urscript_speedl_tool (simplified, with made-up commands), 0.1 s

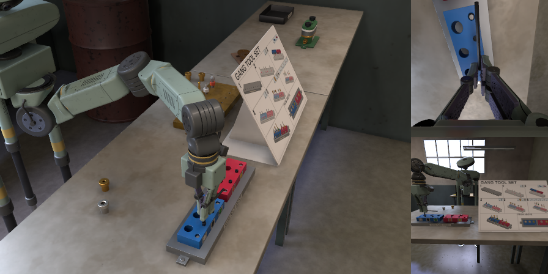R -11 668 686, 0 100 -1, 82 0 -57, 3. Base. Camera 767, -1 56 83, 100 1 0

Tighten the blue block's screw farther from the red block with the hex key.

speedl(in_tool([0.000, -0.013, 0.010, -0.05, 0.03, -1.87]), a=5)
rq_move(255)
set_base([0.000, 0.000, 0.00])
